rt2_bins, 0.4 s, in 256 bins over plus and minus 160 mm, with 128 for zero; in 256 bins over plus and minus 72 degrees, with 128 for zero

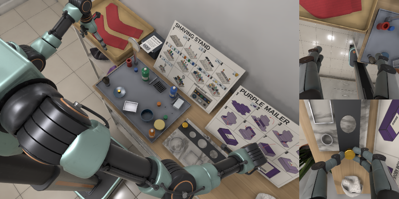R 387 -640 100, 0 0 -100, 99 -14 0, 17, tips 0 -18 145, 12 17 146, -12 15 146. L 491 230 189, 0 0 -100, 0 -100 0, 126, tips 0 75 145, 12 -74 147, -12 -74 147. Base. Camera 94 -440 1032, 33 25 -91, 61 -79 0

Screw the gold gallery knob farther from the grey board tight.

0 129 129 128 128 128 42 251 128 128 128 128 128 128 128 128 128 128 128 128 128 128 128 0 128 128 128 128 128 128 128 128 128 128 128 128
